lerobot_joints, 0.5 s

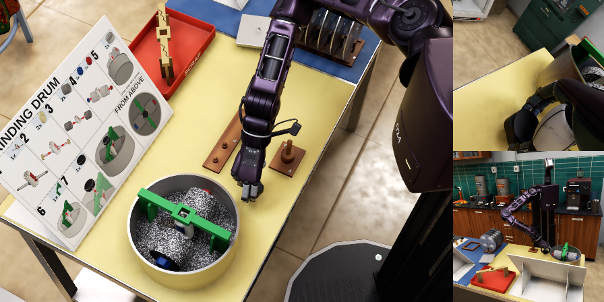R joints 52 61 -100 113 57 -23 -6, 348 -137 875, 0 1 -100, 39 92 0, 40, tips 12 12 104, 20 65 105, 6 65 105, -8 36 47, -18 35 43. Torso joints 799. Base. Camera 468 514 2060, -5 -54 -84, -99 11 -1
{"j1.pos": 52.4, "j2.pos": 60.5, "j3.pos": -100.1, "j4.pos": 112.7, "j5.pos": 56.8, "j6.pos": -23.3, "j7.pos": -6.2, "grip.pos": 50, "thumb_x.pos": 12.3, "thumb_y.pos": 12.0, "thumb_z.pos": 104.5, "index_x.pos": 19.7, "index_y.pos": 64.6, "index_z.pos": 105.0, "middle_x.pos": 5.7, "middle_y.pos": 64.9, "middle_z.pos": 104.6, "ring_x.pos": -8.1, "ring_y.pos": 35.6, "ring_z.pos": 47.0, "little_x.pos": -18.2, "little_y.pos": 34.7, "little_z.pos": 42.6, "t1.pos": 798.6, "forward.pos": 0.0, "left.pos": 0.0, "turn_left.pos": 0.0}

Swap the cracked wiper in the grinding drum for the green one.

{"j1.pos": 51.0, "j2.pos": 59.4, "j3.pos": -100.1, "j4.pos": 110.4, "j5.pos": 56.2, "j6.pos": -22.0, "j7.pos": -6.7, "grip.pos": 31, "thumb_x.pos": 13.3, "thumb_y.pos": 25.0, "thumb_z.pos": 102.5, "index_x.pos": 19.7, "index_y.pos": 59.7, "index_z.pos": 104.0, "middle_x.pos": 5.7, "middle_y.pos": 57.9, "middle_z.pos": 102.6, "ring_x.pos": -8.2, "ring_y.pos": 35.7, "ring_z.pos": 46.8, "little_x.pos": -17.9, "little_y.pos": 34.7, "little_z.pos": 42.6, "t1.pos": 799.3, "forward.pos": 0.1, "left.pos": -0.2, "turn_left.pos": 0.0}
